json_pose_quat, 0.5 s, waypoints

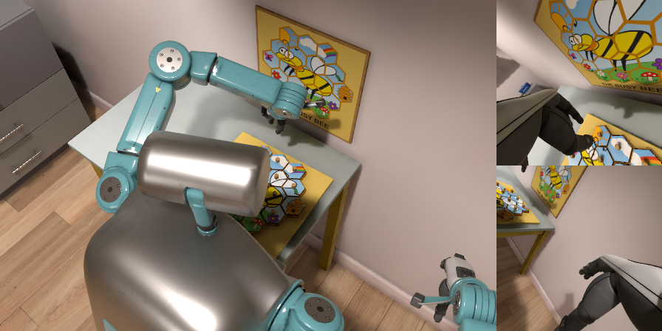R 379 -403 191, 0 0 -100, 97 26 0, 96, tips 15 -12 123, 21 106 124, 4 106 125. L 553 155 187, 0 0 -100, -43 -90 0, 14, tips 15 -27 124, 15 -68 125, 7 -44 74. Base. Camera -107 -329 1104, 44 40 -80, 61 -79 -5
{"right": {"position": [0.379, -0.403, 0.191], "rotation": [0.000, -0.609, -0.793, -0.002], "gripper": 0.096, "thumb": [0.015, -0.012, 0.123], "index": [0.021, 0.106, 0.124], "middle": [0.004, 0.106, 0.125]}, "left": {"position": [0.553, 0.155, 0.187], "rotation": [0.000, -0.976, 0.220, -0.001], "gripper": 0.014, "thumb": [0.015, -0.027, 0.124], "index": [0.015, -0.068, 0.125], "middle": [0.007, -0.044, 0.074]}, "base": [0.000, 0.000, 0.000]}

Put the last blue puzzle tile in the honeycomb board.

{"right": {"position": [0.379, -0.403, 0.192], "rotation": [0.000, -0.610, -0.793, -0.002]}, "left": {"position": [0.554, 0.223, 0.211], "rotation": [0.000, -0.836, 0.549, 0.001], "gripper": 0.054, "thumb": [0.015, 0.001, 0.124], "index": [0.015, -0.094, 0.125]}}
